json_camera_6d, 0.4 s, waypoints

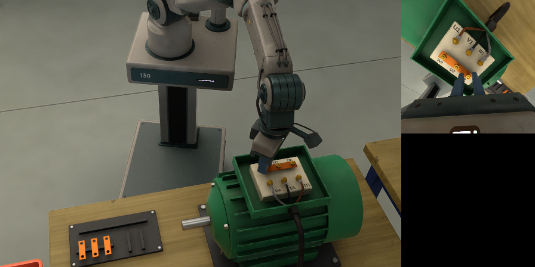R 147 71 1074, -5 67 74, -50 62 -60, 18. Camera 1128, 3 -67 -74
{"arm": {"position": [0.147, 0.071, 1.074], "rotation": [0.863, 0.400, -0.308, -0.503, 0.624, -0.598], "gripper": 0.018}}

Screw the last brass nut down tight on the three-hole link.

{"arm": {"position": [0.147, 0.069, 1.071], "rotation": [0.916, -0.267, 0.299, 0.399, 0.688, -0.607], "gripper": 0.018}}
